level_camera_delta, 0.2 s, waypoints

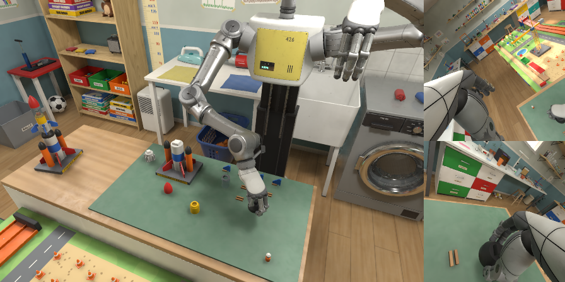R 148 759 638, 0 100 -1, 36 -1 -93, 46, tips 13 19 134, 26 81 135, 7 82 135, -11 45 62. L 312 235 624, 0 100 0, 39 0 92, 104, tips 9 10 133, 25 -112 135, 7 -113 135, -11 -113 131. Base. Camera 830, -1 59 81, 100 1 0

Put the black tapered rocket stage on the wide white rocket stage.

R460476534501496499485t500512499i499495499m500494499r500500499 L499500501500500500500 B500500500
